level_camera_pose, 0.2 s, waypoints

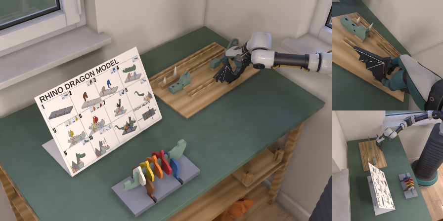R 311 1067 1351, 6 100 6, -68 0 73, 18, tips 15 30 124, 24 63 125, 6 63 125, -10 40 66, -21 39 59. Base. Camera 1152, 2 70 72, 100 -3 0
R578767588506600506432500573018t500500500i500500500m500500500r500500500l500500500 B500500500

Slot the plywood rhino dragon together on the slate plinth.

R578770588506600506431500573018r500499500
